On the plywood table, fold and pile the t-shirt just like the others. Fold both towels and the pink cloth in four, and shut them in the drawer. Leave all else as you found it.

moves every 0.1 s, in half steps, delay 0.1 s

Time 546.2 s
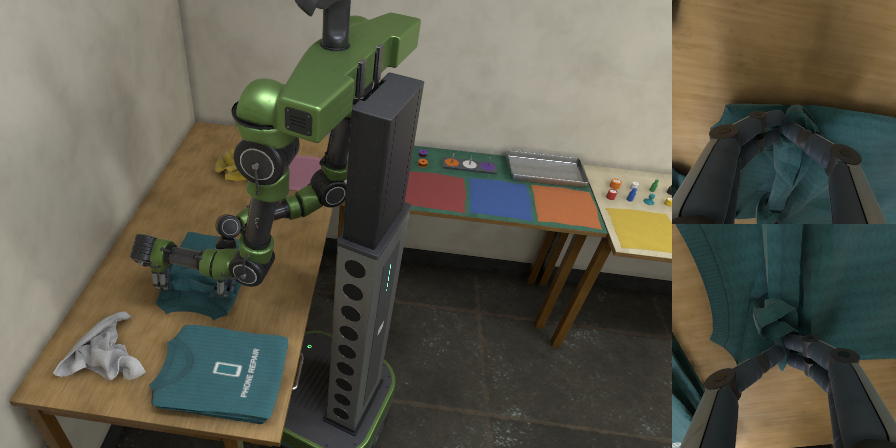C541 R426834538500600500520500598000t500492641i512508645m488510644e507764591 L376834545500600500508500600000t500507642i512492645m488491645e456763502

hold
hold
L502498502
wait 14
R502500498 L502498498t500486493i500513494m500513494
R501500496t500514493 L503498495t500488494i500511495m500512495
R501500494t500509497i500492497m500491497 L503498493t500492497i500507497m500508497
R501500494t500498501i500502500m500501500 L503500493t500503501i500498500m500499500
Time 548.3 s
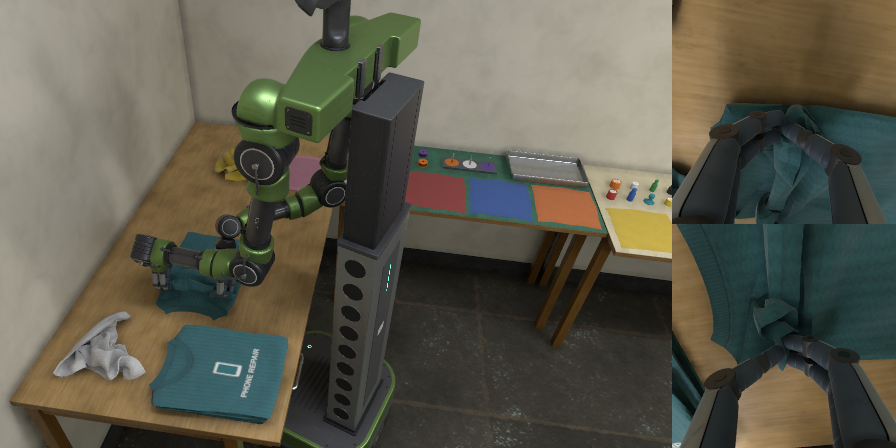C541 R426834538500600500520500598000t500492641i512508645m488510644e507764591 L376834545500600500508500600000t500507642i512492645m488491645e456763502

R501500494t500491504i500508502m500507502 L501500494t500511503i500491501m500493501
R501500494t500489504i500510502m500508502 L501500494t500512504i500491502m500492502
R501500494t500487503i500511502m500511502 L501500494t500513503i500490502m500490502
R501500494t500494501i500506501 L501498494t500506501i500494501m500494501
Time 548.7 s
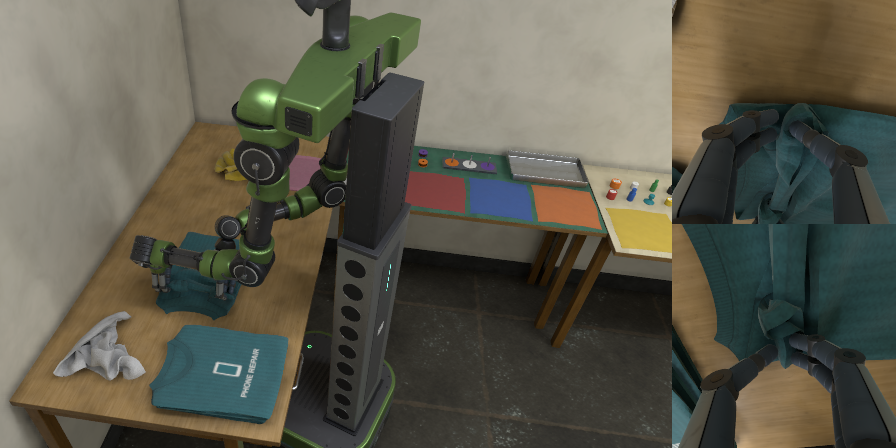C541 R426834536500600500520500598019t500481646i512517646m488517646e506763590 L376834543500600501508499600018t500518645i512483647m488483647e456763502

R503500493t500494499i500508500m500510500 L501498494t500508500i500493500m500493500
R503500493t500497499 L501498494t500505500i500497500m500497500
Rt500495500i500510500m500510500 L501500494t500509500i500494500m500494500
R501500494t500496500i500508500 L501500494t500508500
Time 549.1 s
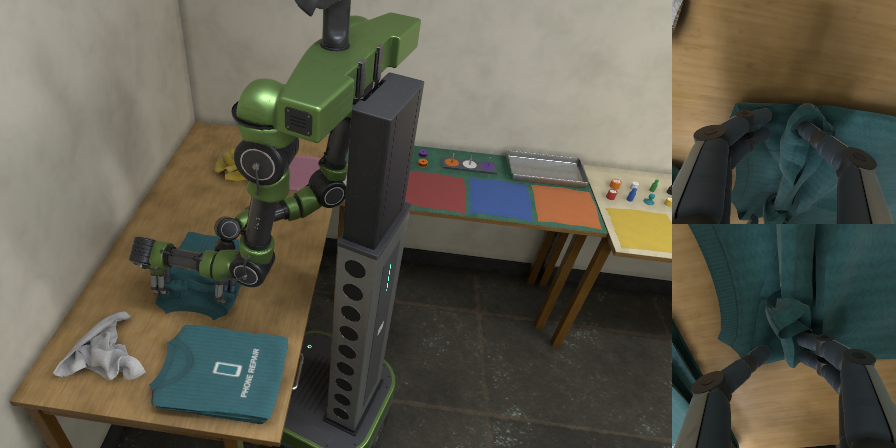C541 R426834535500600500520500598034t500475645i512525646m488527647e506763590 L375834542500600501508499600032t500526646i512477647m488477647e456764502

R500500490i500507500 L502500489
R499500484m500499500 L501498484
R500500480i500501500m500496500 L500498480
R500498478m500495500 L498498478i500501500m500502500
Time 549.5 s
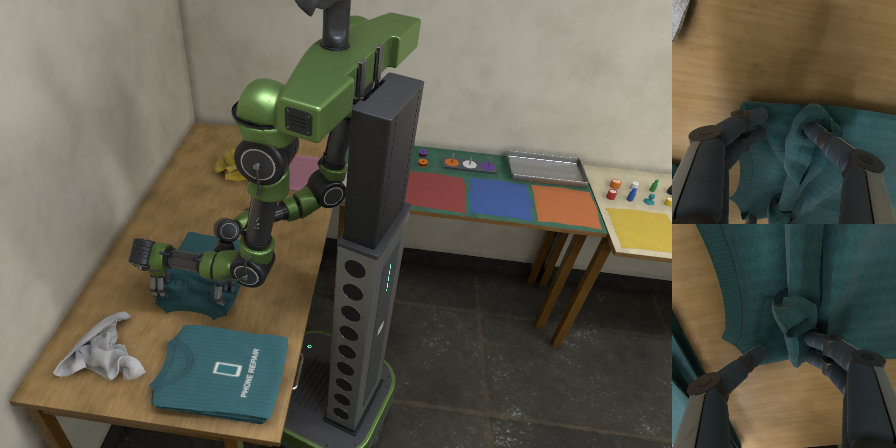C541 R426834533500600500520500598041t500473645i512531646m488530647e505763589 L375834540500600501508499600041t500532645i512474647m488474647e457764502

R499498476i500498500m500495500 L500500478t500495499i500504499m500505499
R497498476 L500500478t500491498i500507498m500508498
R498500478i500497500m500497500 L500500478t500489498i500508498m500508498
R500500478i500497500 L500500478t500493499
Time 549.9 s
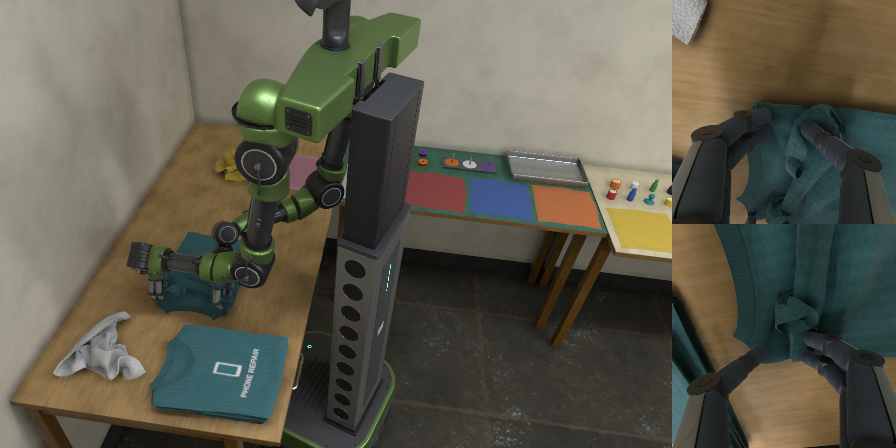C541 R425834529500600500520500598038t500472645i512529646m488526647e503763588 L375834536500600501508499600027t500524644i512480645m488481646e457764501

R500500478i500497500 L500500478t500498500i500503500
R500500478i500497500 L500500478t500506502i500492502m500491502
R498500478 L500498478
R500500478i500499500m500501500 L500498478m500492501
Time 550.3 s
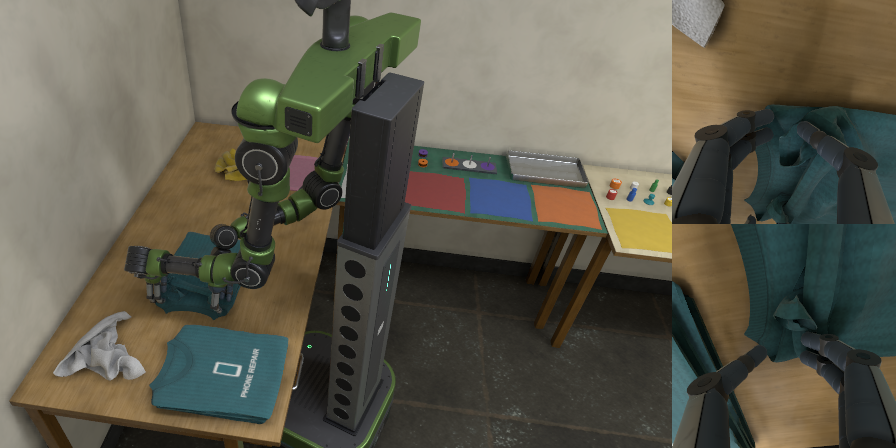C541 R425834525500600500520500598036t500472645i512526646m488525647e501762586 L374834532500600501508499600032t500526645i512477646m488477647e457764500

R500500478m500502500 L500498478
R500498478 L498500478
R498498478 L498500478
R498500478 L500500478
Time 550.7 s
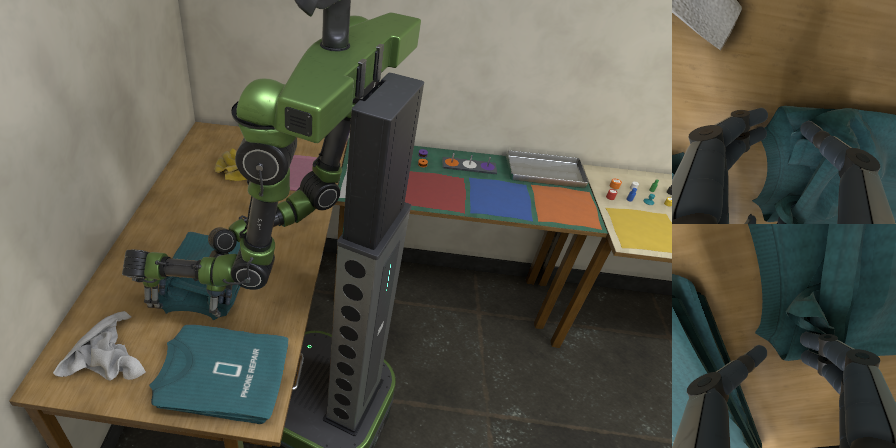C541 R424834522500600500520500598037t500472645i512526646m488526647e499762584 L374834529500600501508499600037t500527646i512474647m488473647e457764500

L501498484
R502500491
hold
hold
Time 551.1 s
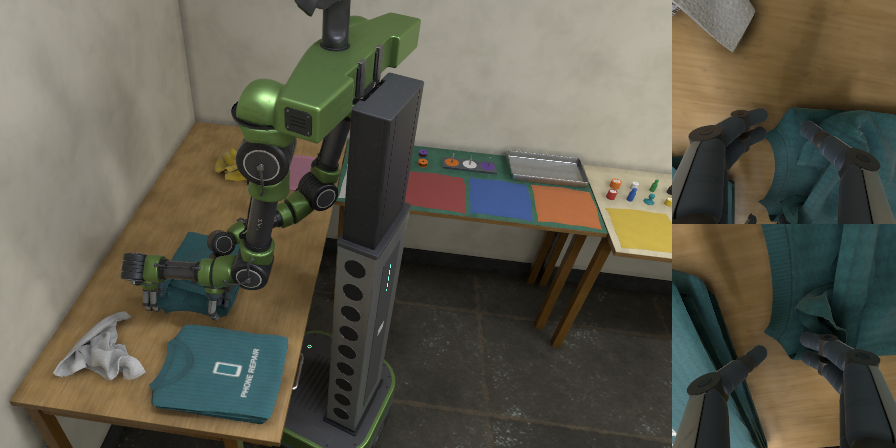C541 R424835520500600500520500598037t500472645i512526646m488527647e498761583 L374834527500600501508499600037t500527646i512474647m488473647e457764500

hold
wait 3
R502482502 L502482502
R502466502 L502466502
R503450504 L503450504
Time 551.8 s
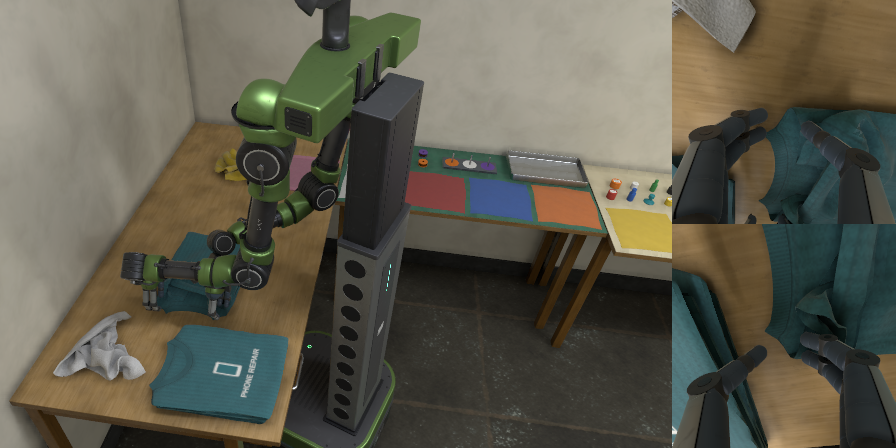C541 R424833520500600500520500598037t500472645i512526646m488527647e499761583 L374833527500600500508499600037t500527646i512474647m488473647e457764500

R503442505 L503442505
R504440509 L504440509
R505442513i500501500 L504440511
R506442521 L506442519
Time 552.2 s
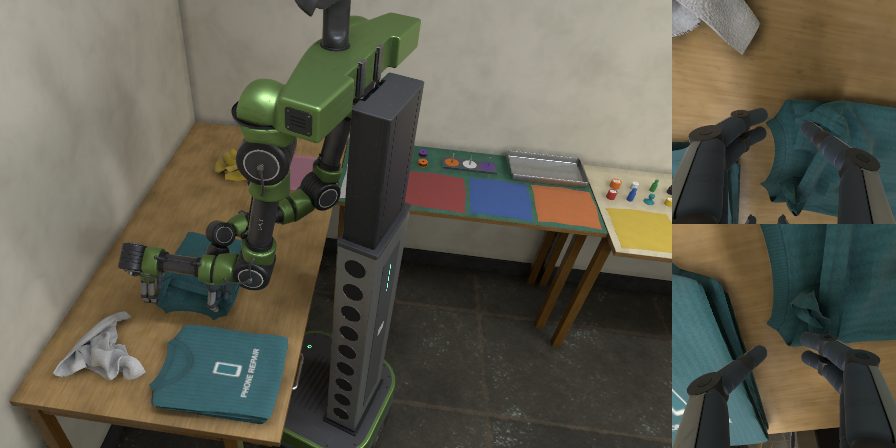C541 R424824521500600500520500598037t500472645i512526646m488527647e500762585 L374823528500600500508500600037t500527646i512474647m488473647e458764500

R510442529t500499500 L506442529500502500500t500501500i500499500
R513442542 L509442545
R517444556i500501500m500501500 L512442557i500499500m500499500
R519448565 L514446567500502500500
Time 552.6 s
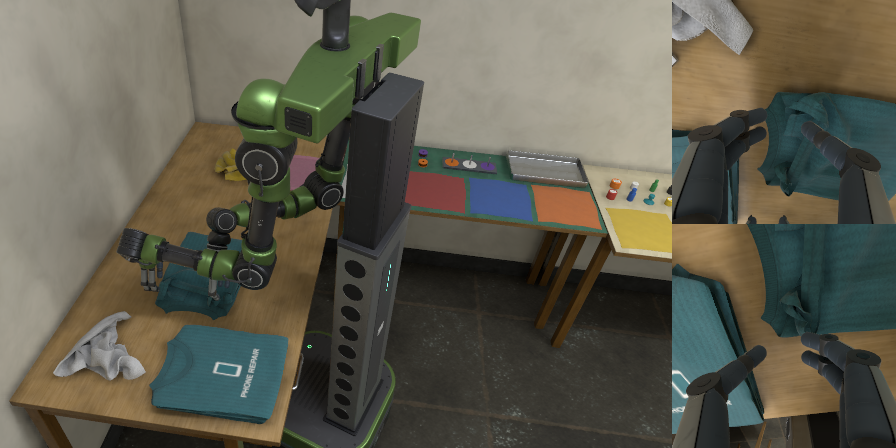C541 R425814527500600500520500598038t500472645i512527646m488527647e504763588 L375814534500600500508500600038t500528646i512473647m488473647e458764500

R523454571 L515452573t500501500i500499500
R521462571 L515462574500502500500
R519472572 L515472573500502500500
R514480569 L514480571
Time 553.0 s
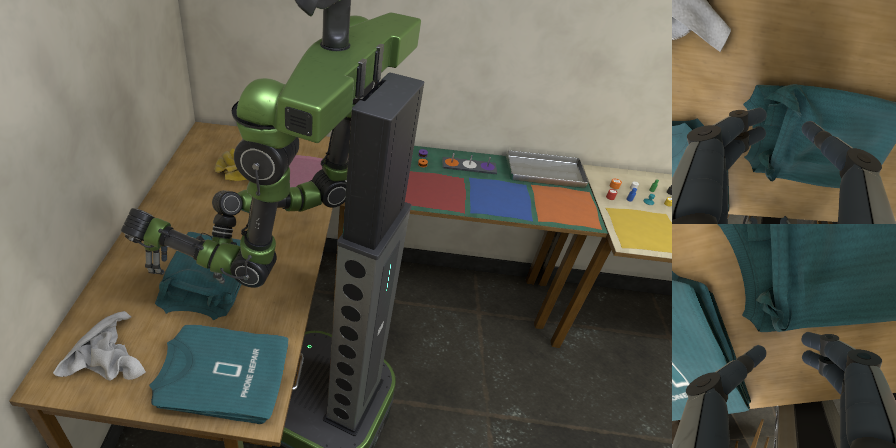C541 R429808538500600500520500598039t500472645i512527646m488527647e509764592 L377808545500600500510500600040t500529646i512472647m488473647e457764502

R512488567t500499500i500501500m500501500 L512486567m500499500
R511492563 L511490563
R510494561 L510494561
R510494557 L510494557
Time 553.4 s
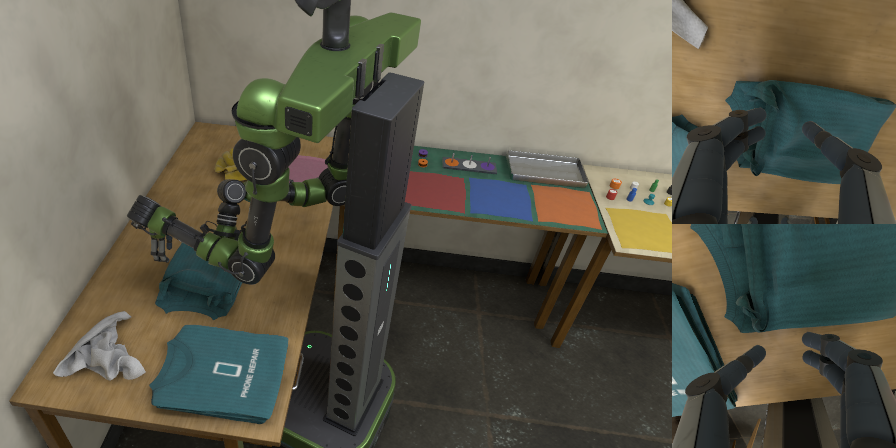C541 R430806549500600500520500598040t500471645i512528646m488528647e514764595 L378806556500600500510500600040t500529646i512472647m488472647e455763505

R508496551 L510496551
R507498535 L507496535
hold
hold
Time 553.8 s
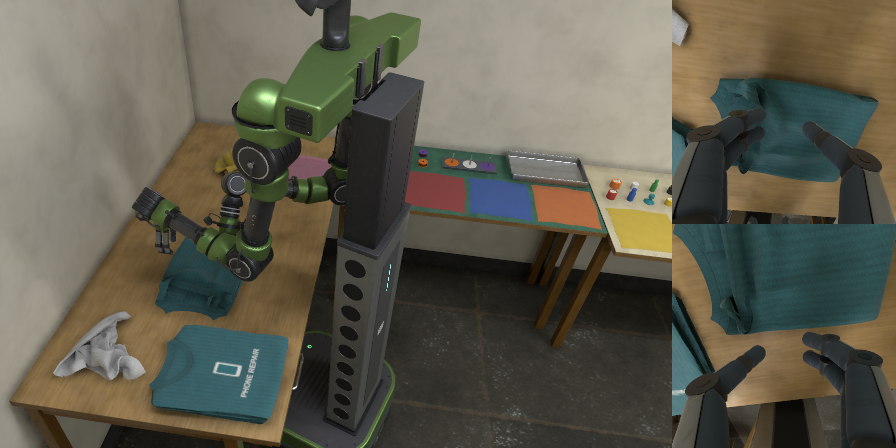C541 R431806555500600500520500598040t500471645i512528646m488528647e516765596 L379806563500600500510500600040t500529646i512472647m488472647e454763506

hold
hold
R503498514 L502500512498500500500
R506498527498500500500 L506500527
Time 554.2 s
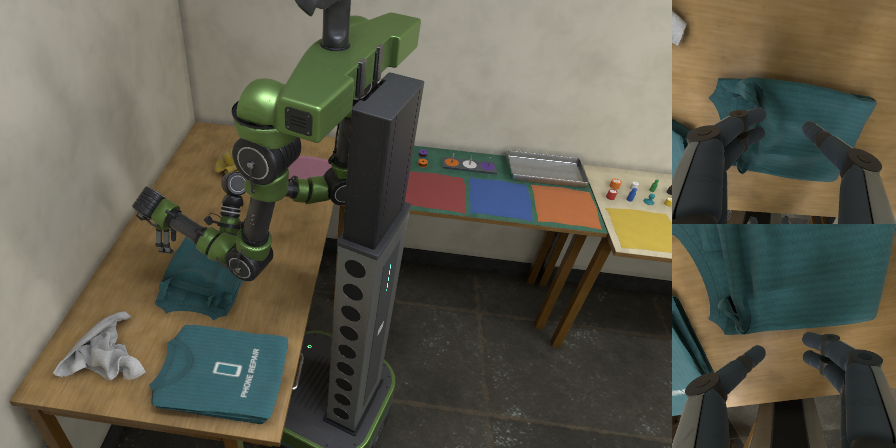C541 R431806556500600500520500598040t500471645i512528646m488528647e517765596 L379806563500600500510500600040t500529646i512472647m488472647e454763507

R509500543496500501500 L507500544496500501500
R508502551494500501500 L509500553496500501500
R510504557494500501500 L510502559494502501500
R511506563494500501500 L511504565494502501500
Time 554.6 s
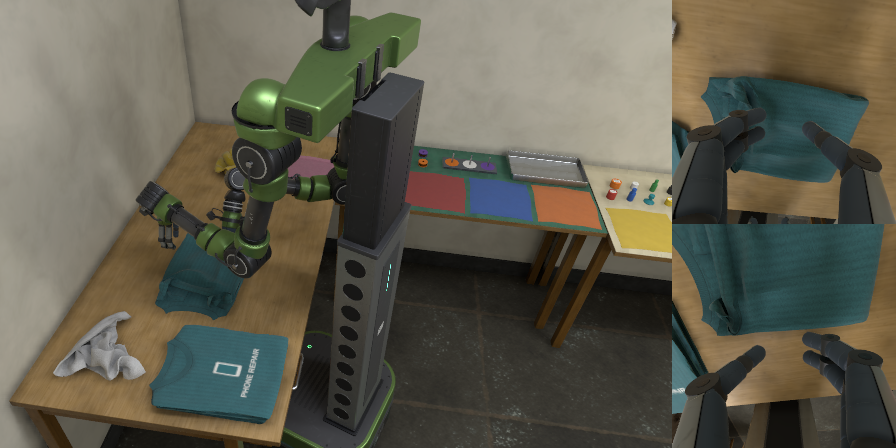C541 R432806563500600497520503598040t500471645i512528646m488528647e520765597 L380806570500600497510503599040t500529646i512472647m488472647e451762510

R511508565494500501500 L512506569494502501500
R512508569494500501500 L512508571494500501500
R512512569492500502500 L512512571492500502500
R512516571492500502500 L512514571492500502500
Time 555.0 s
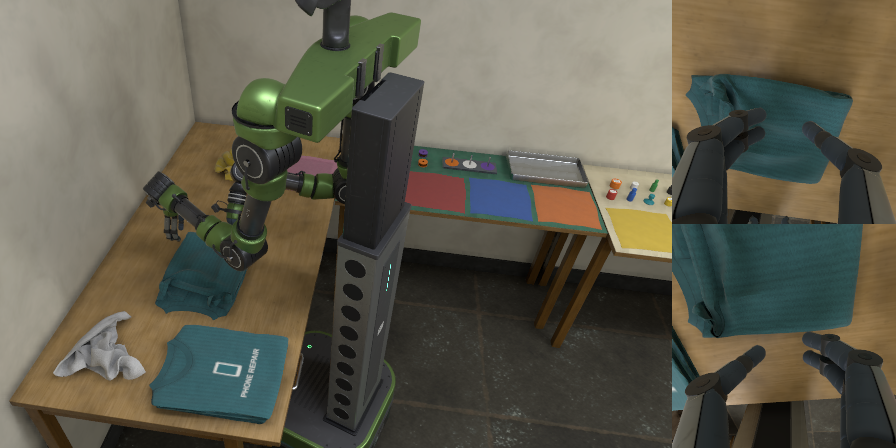C541 R434808574499600493520507598040t500471645i512528646m488528647e523765597 L382808582499600493511507599040t500529646i512472647m488472647e448760515

R512520569492498502500 L512518571492500502500
R510522567492498502500 L512520569492500502500
R511524563492498502500 L511522565492500502500
R510526559492500502500 L510526561492502502500
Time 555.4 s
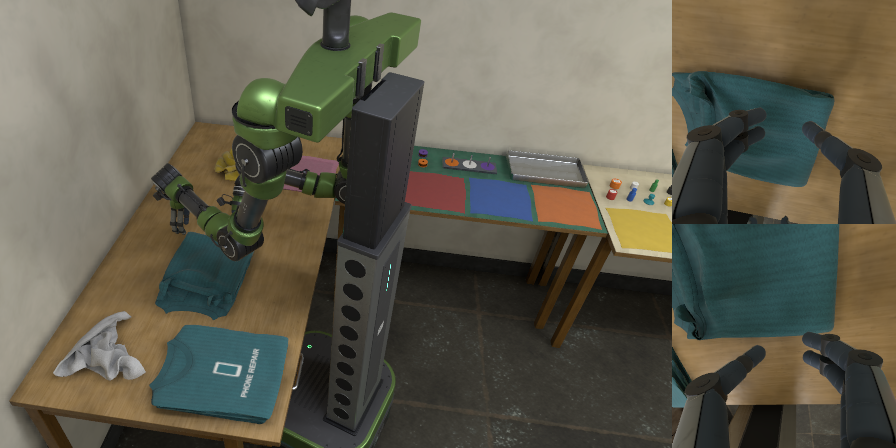C541 R435811585498599488519512597040t500471645i512528646m488528647e525764596 L383811593499599488511512599040t500529646i512472647m488472647e445758522

R509528553492500502500 L507528556492502502500
R508530549492500502500 L508530551492502502500
R507532544492500502500 L509530545492500502500
R508534539492500502500 L508532539492500502500
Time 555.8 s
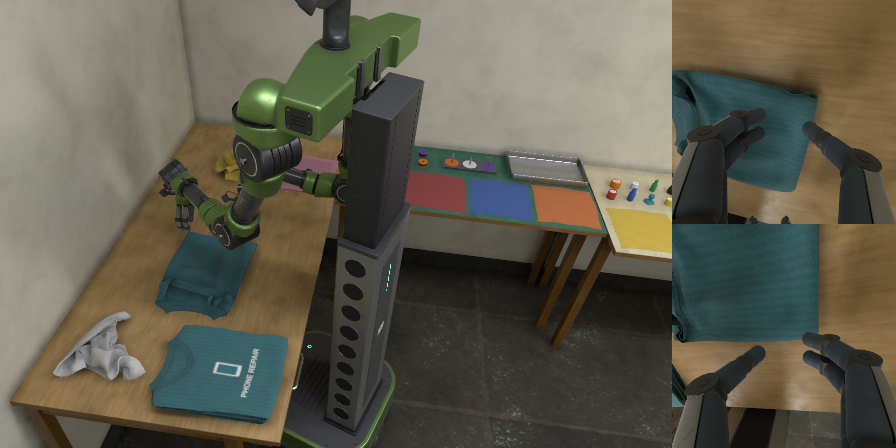C541 R436816594497599483519517597040t500471645i512528646m488528647e524764596 L384816602498599483511517598040t500529646i512472647m488472647e442755530

R507538533 L507536533
R506542529 L506542527
R505550524 L505548524
R504556520 L504554520
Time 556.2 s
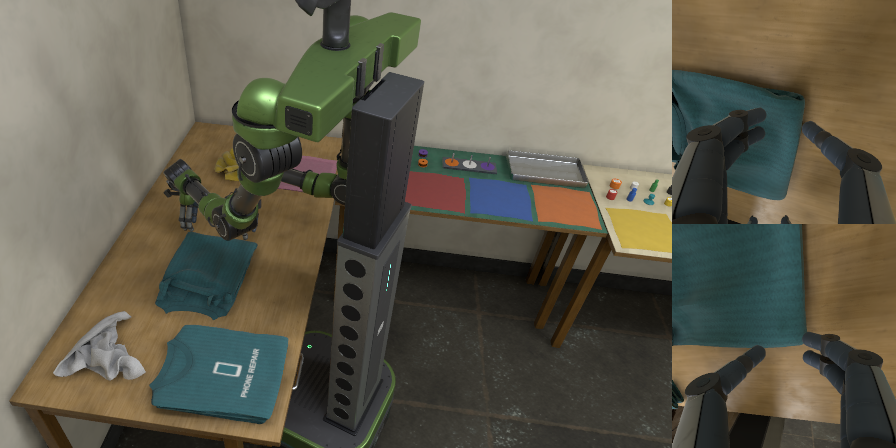C541 R437823599497598481519520596040t500471645i512528646m488528647e523765596 L385823607498598481511520597040t500529646i512472647m488472647e440752535

R503558514 L503556516
R502556508 L502556510
R503550504 L503550504500500502500
R502544502 L502544500
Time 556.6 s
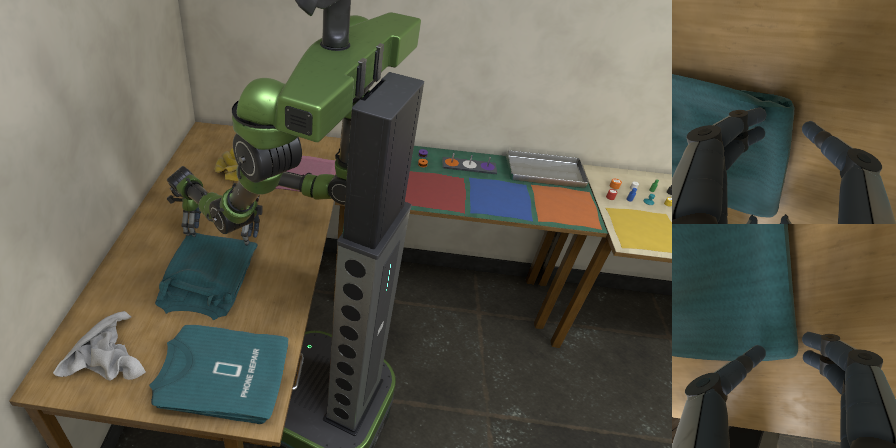C541 R437832601497598481519519596040t500471645i512528646m488528647e521765596 L386832609498598481511520597040t500529646i512472647m488472647e437749538

R502538500 L502538498
R502530498 L502530498
R502520498 L502520498
Li500499500
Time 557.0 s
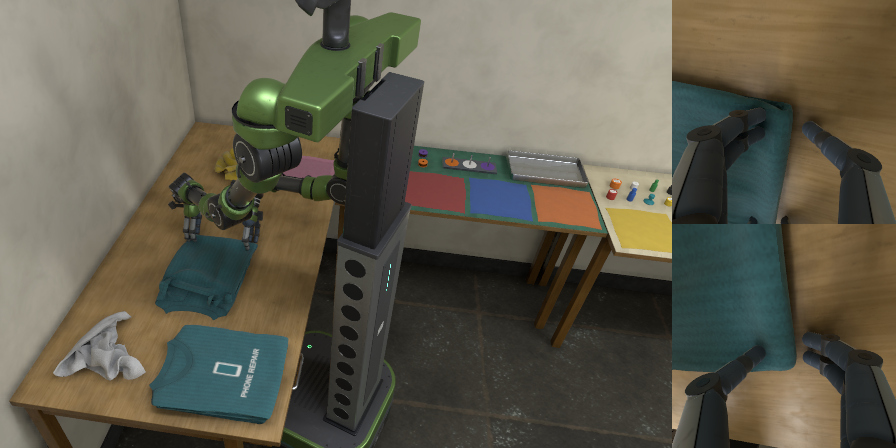C541 R437837601497598481519519596040t500471645i512528646m488528647e520765597 L386837609497598481511520597040t500529646i512472647m488472647e436748540

hold
Lt500501500
hold
Ri500501501 Lt500502501
Rm500502501 Lt500502501
hold
Lt500503501
Rt500500501i500502501
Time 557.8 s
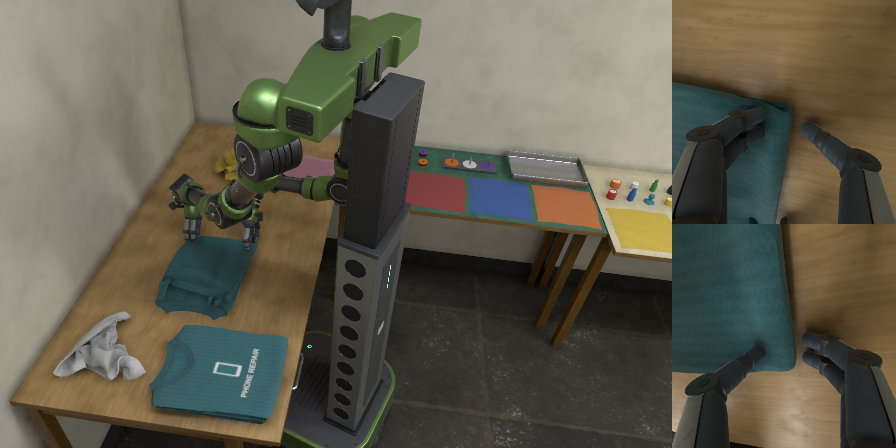C541 R437837601497598481519519596040t500471646i512528646m488528647e520765597 L386837609497598481511519598040t500529645i512472646m488472647e436747540

hold
hold
Rm500502501 Lt500504501m500501500
Rm500503501 Lt500504500i500500499
hold
Rt500500499i500502501
L502504498t500504501
hold
Li500500501
Ri500503501
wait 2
Rm500504500 Lt500505502
Li500499501
hold
Rt500500501m500503501 Lm500500499
Rm500502501
Lt500506501
hold
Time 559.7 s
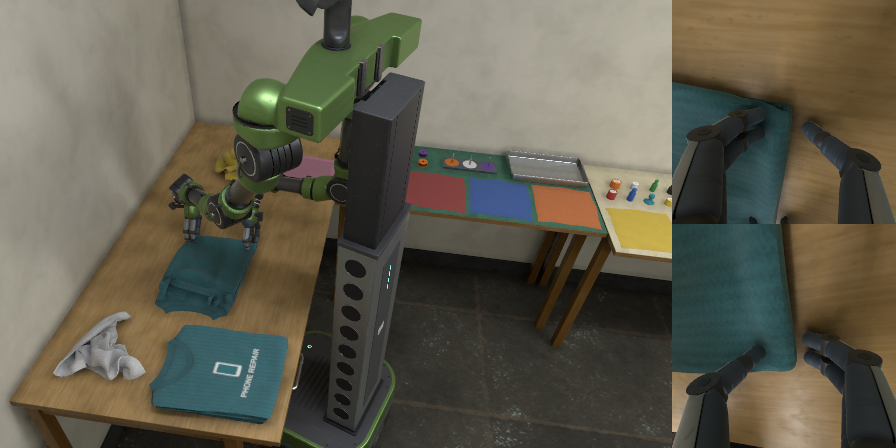C541 R437837601497598481519519596041t500471646i512528646m488529646e520765597 L386837609497598481511519598040t500529646i512471647m488472646e436747540

R500504498498498498500t500502499i500501500m500501500 L501506496498500500500t500501500i500502499m500499500
R499504496494498499500t500506499i500497500m500497500 L501504496494500501500t500495499i500505499m500502500
R499504494490500500500t500511497i500492499m500492499 L501504494490500500500t500489497i500509498m500507499
R501504494488500502500t500518494i500486497m500486497 L500504490488500500500t500482494i500514496m500513497
R502504491488500502500t500517494i500486497m500486497 L500502490488500500500t500484495i500514496m500513497
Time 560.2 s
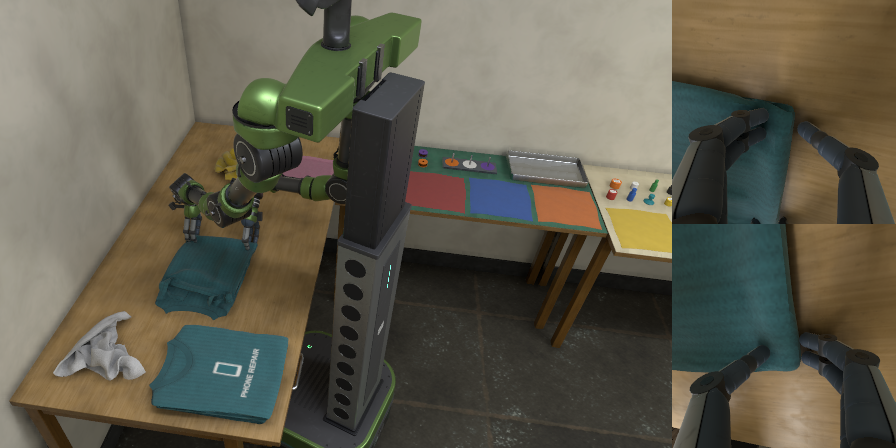C541 R437838601497598478519522596028t500478644i512523646m488524646e519765597 L385838609497598478511522597028t500521644i512477646m488475645e435747541

R502502491488500502500t500519492i500484495m500484495 L502500491488500502500t500483493i500516495m500515496
R502502491488500500500t500515494i500486496m500487496 L502500491488500502500t500486495i500514496m500513497
R500502492486500501500t500511496 L502500491486500503500i500513496m500511497
R500500492484500501500t500512496i500489497m500490497 L500502492486500501500t500491497i500514496m500511497
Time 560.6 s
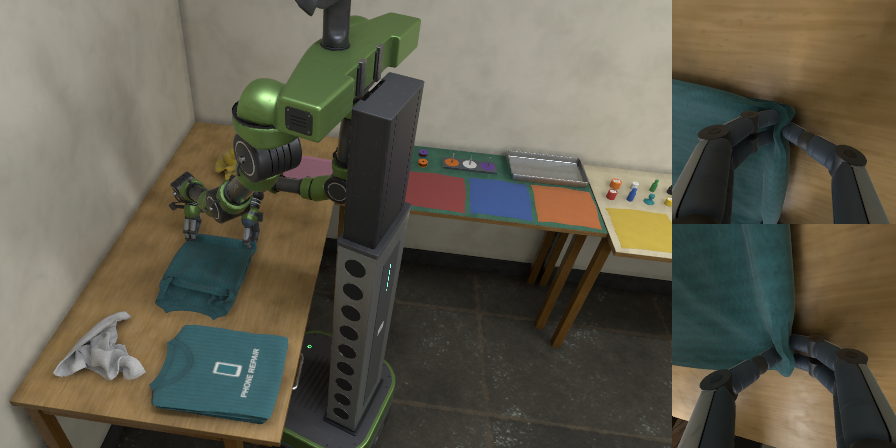C541 R437838599496596471518529594005t500491640i512512644m488513643e518765598 L385838607496596471511529595004t500507639i512486644m488485644e434744544

R500502492482500504500t500513495i500488496m500489497 L500504492484500501500t500490496m500512496
R500502492484500503500t500514494m500488496 L500504492484500501500i500514495m500512496
R501502494486500503500i500487495 L502504491486500503500t500489496i500515495m500513496
Rm500488496 L502502491490500502500m500513495
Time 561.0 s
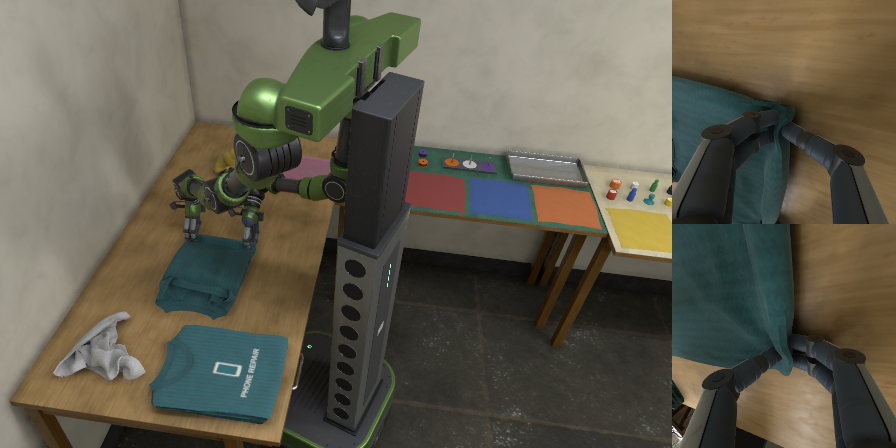C541 R437838598494592462518538591005t500491641i512512644m488513644e516765599 L385838607495593463511538592003t500506639i512487645m488486645e432739550

Rt500515493 Li500515494
Lt500488495i500516493m500514494
Ri500487495m500487495 Li500516494m500514495
Lm500514494
Li500517493
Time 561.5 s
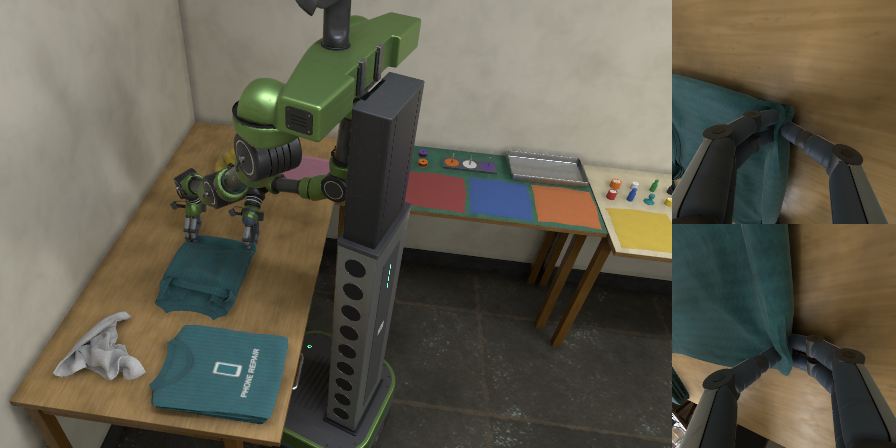C541 R437838598494592461518540590004t500491642i512512644m488513644e516765599 L385838606494592460511540591002t500506640i512487646m488486645e431738551

Lm500515494
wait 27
R501494496 L501496494
R501486494504500499500 L500488492504500499500
R500478492506500499500 L500480490506500499500
R502472491508500500500i500486495 L500474488508500498500t500487494
R502468491508502500500 L499468486510500498500i500517493
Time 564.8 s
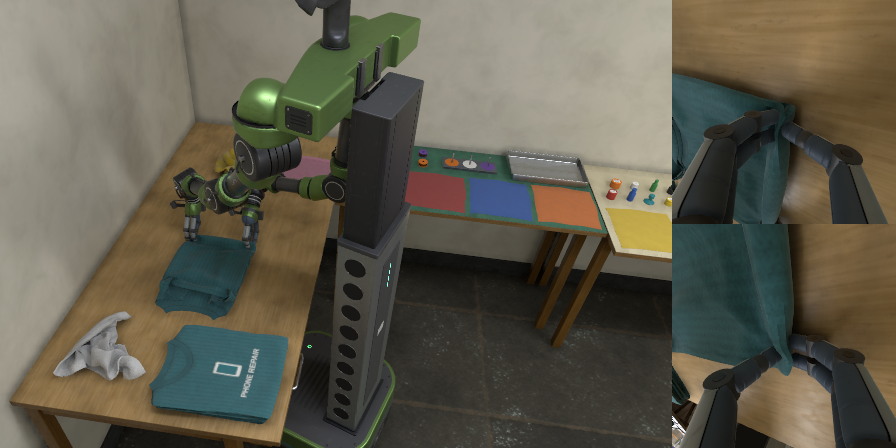C541 R437836597494593463518538591004t500491642i512512645m488513644e517765598 L385836606495593463511538592002t500506640i512487646m488487645e434743547

R502464489511502502500t500516492 L499464486510500498500
R500460490512502500500i500486494 L499460486512500498500
R502458487512500500500 L499456486512500498500m500515494
R500456488512502500500 L499454484512500500500i500517492
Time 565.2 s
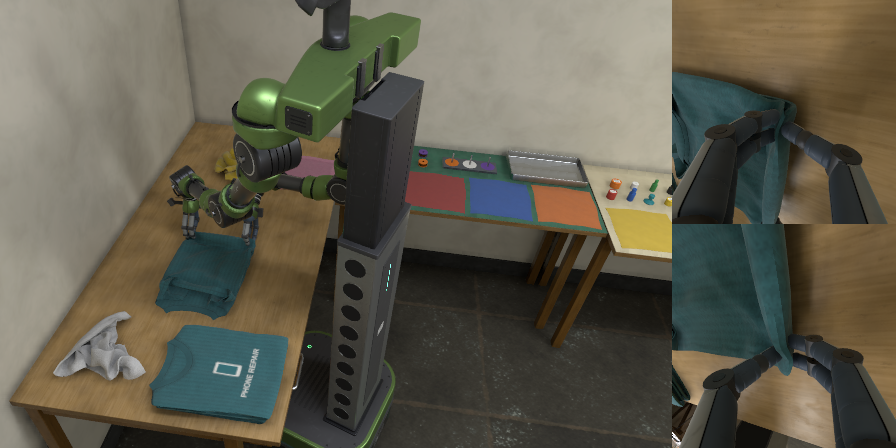C541 R437830596494595469519532593004t500491642i512512645m488513644e521765596 L385830604496595468511532594002t500506641i512487646m488487646e437748539

R501454485513502502500 L499454484512500500500m500515493
R501454484513502502500 L498452482514500499500t500486493
R501450484513502503500m500486495 L498450480514500497500
R500450482513502503500 L498450478514500497500
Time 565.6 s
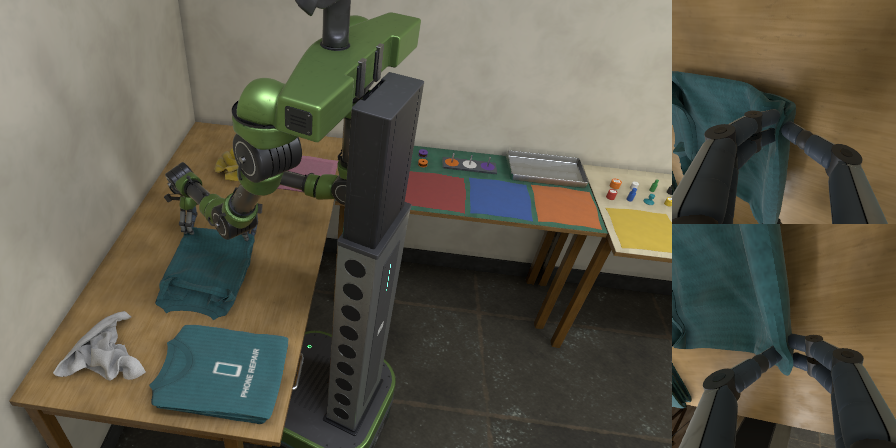C541 R437822594493597476519525595004t500491642i512512645m488513644e525764595 L384822602496597476511525596002t500506641i512487646m488487646e440753533

R500448480513502503500 L497448476512500498500
R497448476513502503500 L497448476512500498500
R499446474513502505500 L499446474512500498500
R498446472513502505500 L498446472514500497500
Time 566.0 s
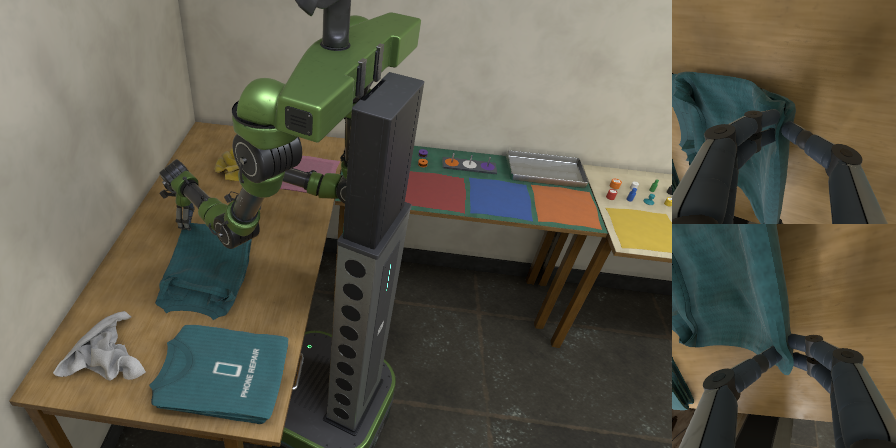C541 R436814591491598483520518596004t500491642i512512645m488513645e528764595 L384814598497598483512518598002t500506641i512487646m488487646e443756528

R500446469515502505500 L498446470514500497500
R498446470515502505500 L498444470514500499500
R498446468513502505500 L498446468514500499500
R498446468513502505500 L498444468512500498500
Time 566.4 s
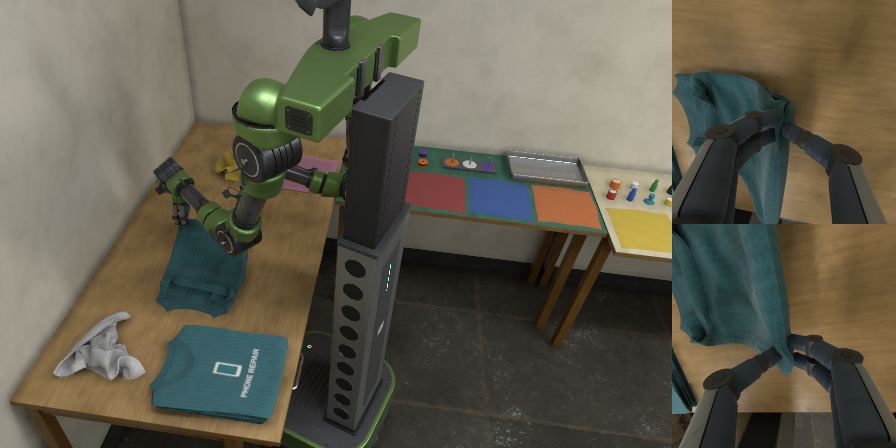C541 R435805586488599492521511597004t500491642i512512645m488513645e531764595 L383805594498600491512510599002t500506641i512487646m488487645e445758522

R500446467513502505500 L498446468514500497500
R500446467513502505500 L496444470514500497500
R500446467513502505500 L498446470514500497500
R498446470513504505500 L498446470512498498500
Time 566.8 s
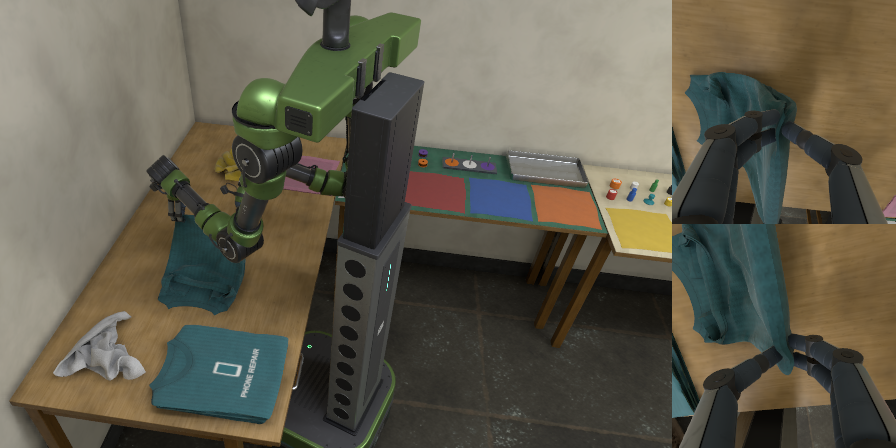C541 R435797581485599499521504598004t500491642i512512645m488513645e531764597 L383797589500600498512502599002t500506641i512488646m488487645e446759518

R498446470511504506500 L498446470508498498500
R498448472509504506500 L496448472508498498500
R498448472507502507500 L496450472508500498500
R499450474507502507500 L498450472508500498500
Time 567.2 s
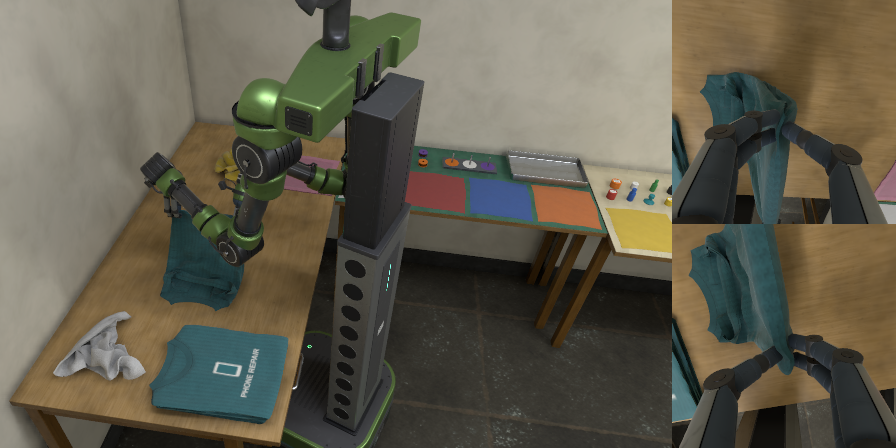C541 R434788577482598506523499597004t500491642i512512645m488513645e529764598 L382788584501600503511497599002t500506641i512488646m488487645e446760516

R499452474507502507500 L499452474508500498500
R501454473507502507500 L499454474506500499500
R501456473507502507500 L499456476506498499500
R499458476507502507500 L497456476506498499500
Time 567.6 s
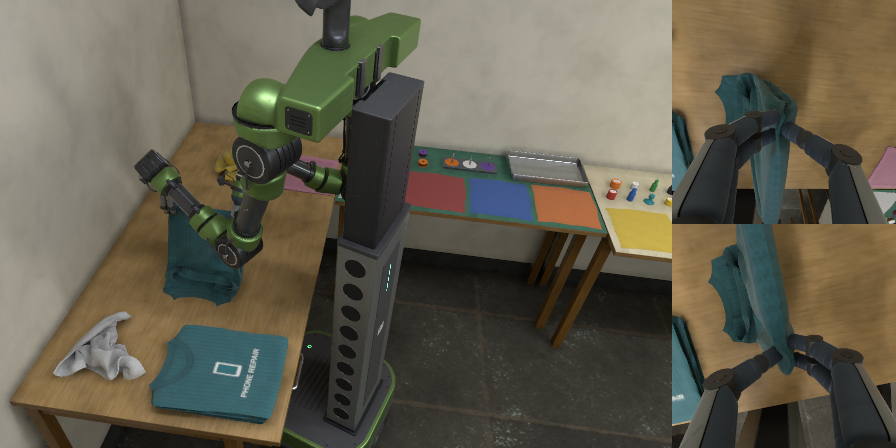C541 R434781573478597510524495597004t500491642i512512645m488513645e526764598 L381781580501600507511493599002t500506641i512488646m488488645e445760515

R499460476507502507500 L497458476506498499500
R500462478507502505500 L498462478506500499500
R502464479507502505500 L500464480506500501500
R500468482505502505500 L500468482
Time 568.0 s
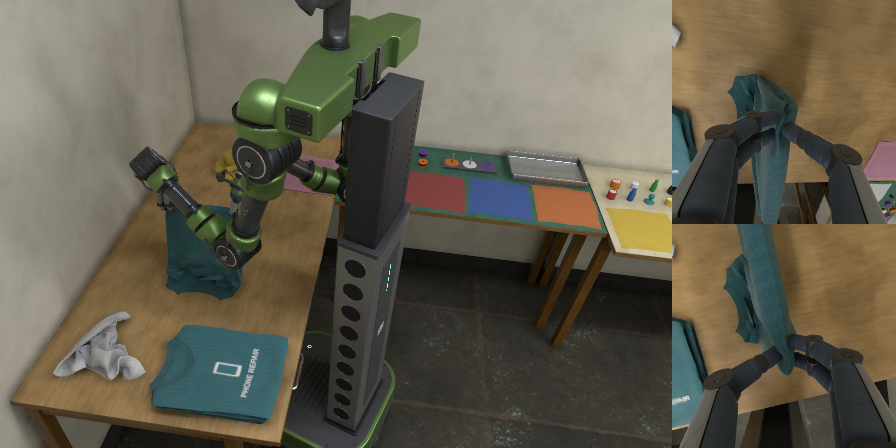C541 R433775569476596514526492596004t500491642i512512645m488513645e523765598 L381775577502599511510489599002t500506641i512488646m488488645e445760514

R501470484505502505500 L501470484504500499500
R501474485 L501474485504500499500
R502478487503502504500 L500476488
R500484492 L500484492
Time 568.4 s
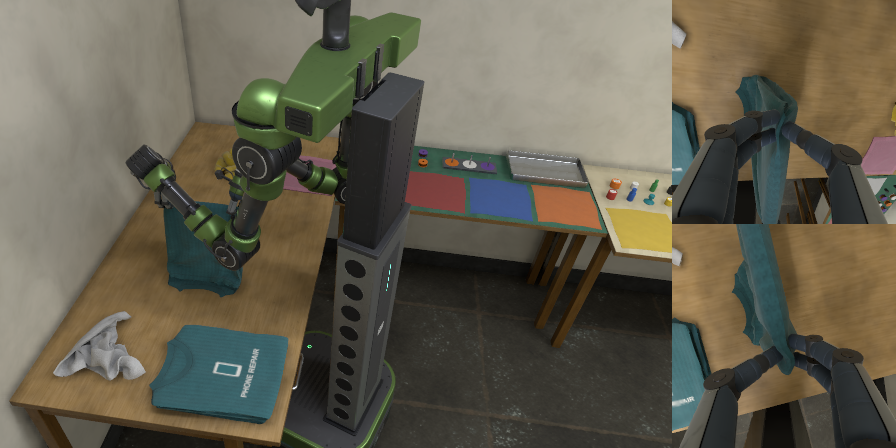C541 R433771567474595517527491596004t500491642i512512645m488513645e520765597 L381770574501599513510487599002t500506641i512488646m488488645e444760513

hold
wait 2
R504498499
hold
hold
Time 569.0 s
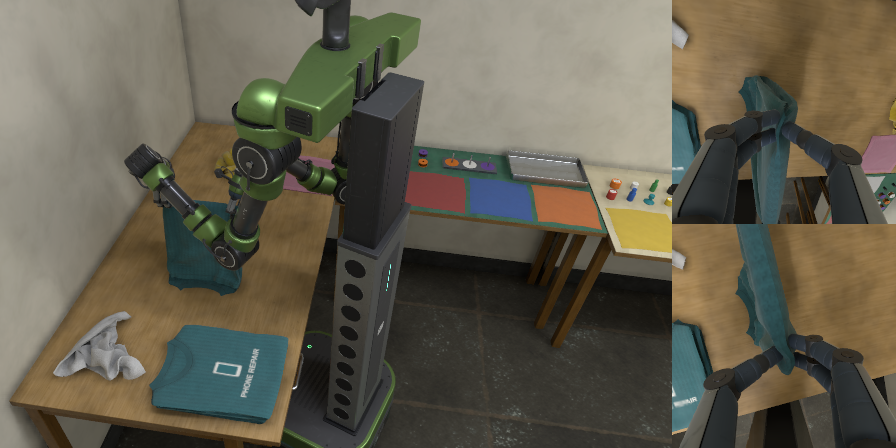C541 R433770567473595517527491596004t500491642i512512645m488513645e520765597 L380770574502599513510487599002t500506641i512488646m488488645e443760513

R502498500502500500500
R504498499
hold
hold
hold
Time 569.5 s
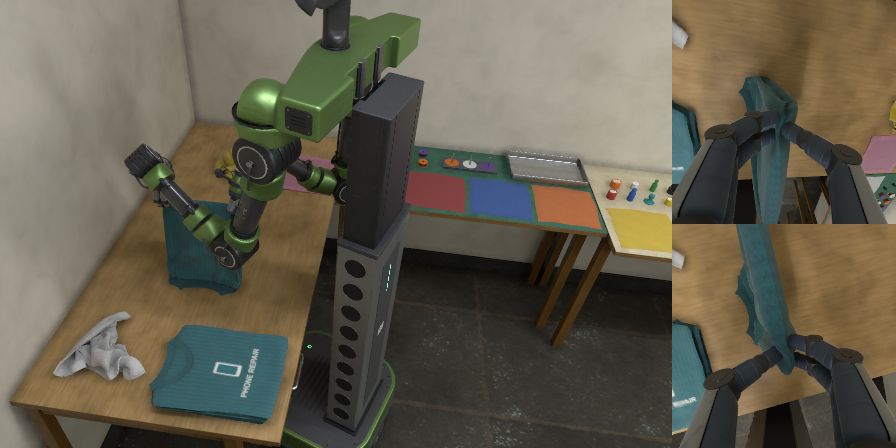C541 R433769566473595518527490596004t500491642i512512645m488513645e519765597 L380770574502599513510487599002t500506641i512488646m488488645e443760513

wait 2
R502496500 L502494500
R502486500e500486500 L502484500e500486500
R502470500e500472500 L502470500e500472500
R504454499e500456500 L502452500e500456500
R504440499e496448499 L502438500e496446501
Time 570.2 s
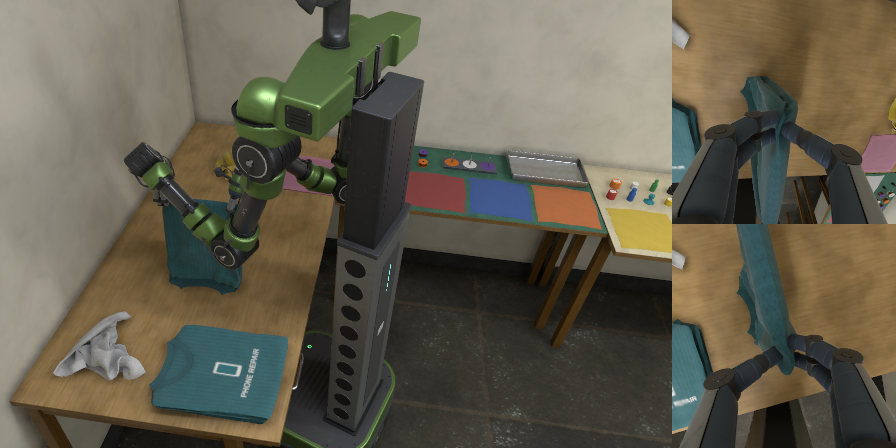C541 R433767567473595518527490596004t500491642i512512645m488513645e519761597 L380767574502599513510487599002t500506641i512488646m488488645e443756513

R504432499e493444497 L502432500e495442503
R502434500e493442497 L502434500e496442501
R502438500e496444499 L502436500e498442500
R502442500e498444500 L502440500e498444500
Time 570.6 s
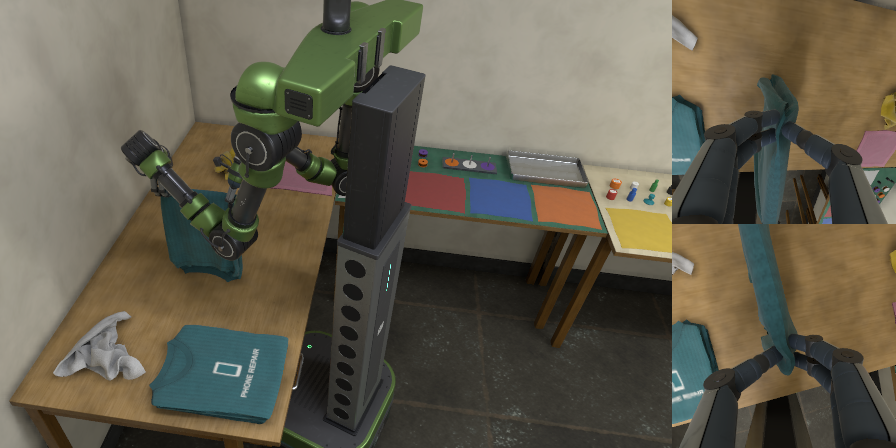C541 R433756566473595518527490596004t500491642i512512645m488513645e518752596 L381756574502599513510487599002t500506641i512488646m488488645e443747513

R502444500e500444500 L502442500e500444500
R502442500e500444500 L502444500e500444500
R502442500e500444500 L502444500e500444500
R504444499e500444500 L502444500e500444500
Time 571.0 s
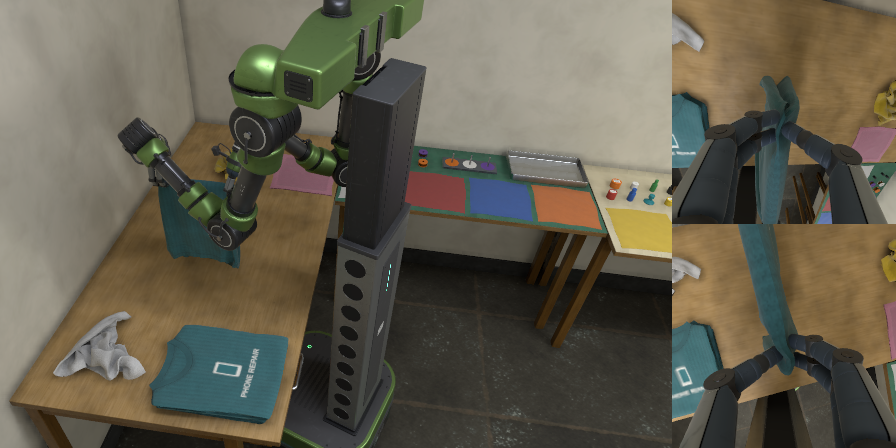C541 R433747567473595518527490596004t500491642i512512645m488513645e518743596 L380747574502599513510487599002t500506641i512488646m488488645e443738513

R504444499e500444500 L502444500e500444500
R504450499e504444501 L502448500e502446498
R502462500e509448502 L502460500e505450497
R502478500
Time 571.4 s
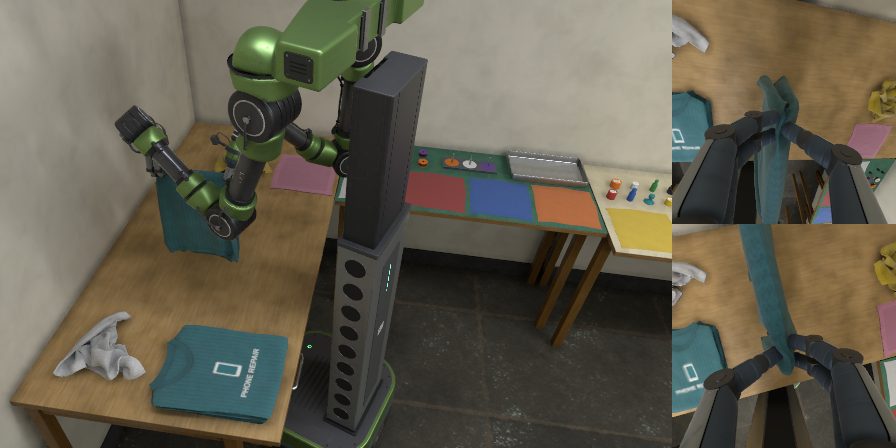C541 R433739566473595518527490596004t500491642i512512645m488513645e519734597 L380739574502599513510487599002t500506641i512488646m488488645e443729513

hold
hold
hold
hold
